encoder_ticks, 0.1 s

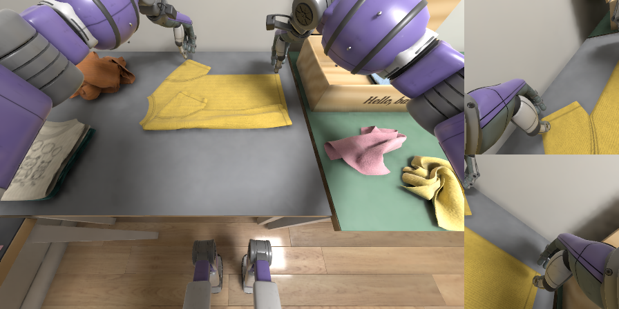R joints 109 33 -69 81 -132 72 -134, 691 -146 48, 2 0 -100, 100 0 2, 24, tips 15 27 124, 21 66 125, 4 66 125, -12 67 122. L joints 118 22 -77 42 82 -53 -7, 767 155 48, 4 -1 -100, -91 42 -4, 24, tips 15 -28 125, 21 -67 126, 4 -66 126, -13 -67 122. Torso joints 279. Base. Head 0 62. Camera 188 0 362, 47 0 -88, 0 -100 0
3293,2425,1266,2973,543,2870,523,24,15,27,124,21,66,125,4,66,125,-12,67,122,3394,2293,1176,2521,2977,1444,1967,24,15,-28,125,21,-67,126,4,-66,126,-13,-67,122,279,0,0,2048,2048,2754

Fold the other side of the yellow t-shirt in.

3284,2422,1261,2963,545,2864,521,24,15,27,124,21,66,125,4,66,126,-12,67,122,3390,2243,1206,2407,3029,1417,1827,24,15,-28,125,21,-66,126,4,-66,126,-13,-67,122,279,0,0,2048,2047,2754
